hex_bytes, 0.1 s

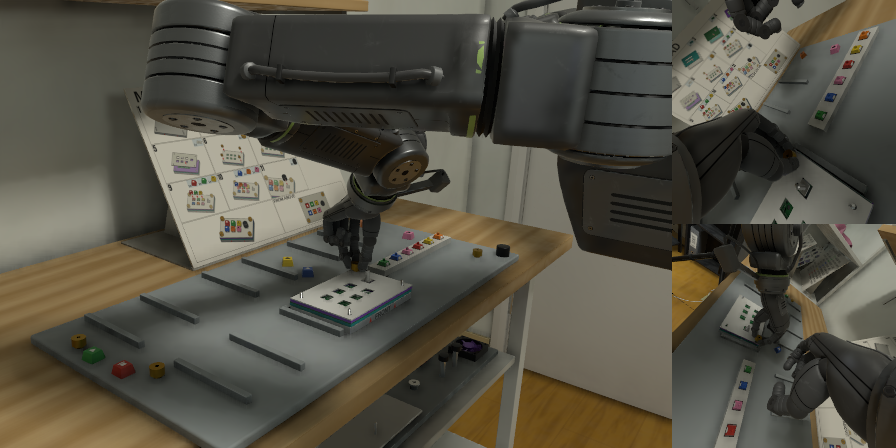R 105 222 929, 0 100 0, -85 0 -53, 11, tips 15 23 90, 14 56 91, 6 36 62, -8 34 55, -18 33 50. L 38 311 824, 0 100 0, 46 0 -89, 8, tips 15 -28 104, 17 -50 105, 4 -47 105, -8 -35 55, -18 -34 49. Base. Camera 361, 1 30 95, 100 -3 0

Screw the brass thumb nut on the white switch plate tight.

800800800800800800DE7800800800800800800800800800800800800800800800800800800800800800FFF7F27F37FA80E8127FF800800800800800800800800800800800800
